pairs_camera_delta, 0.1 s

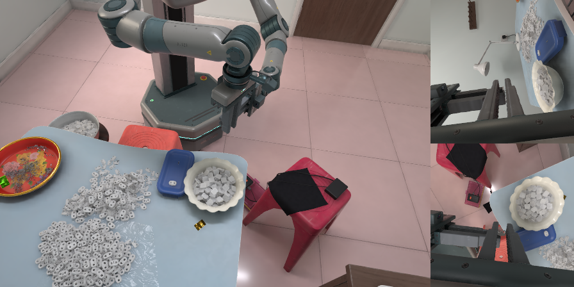R 41 -52 775, -6 60 80, -64 59 -49, 18. L 27 -68 798, -63 60 -49, -5 60 80, 13. Camera 775, 5 -60 -80

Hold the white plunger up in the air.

R: position x=-1 y=-1 z=+0 rotation rx=+0.0 ry=-0.1 rz=+0.0 grip=-18 | L: position x=+0 y=+0 z=+0
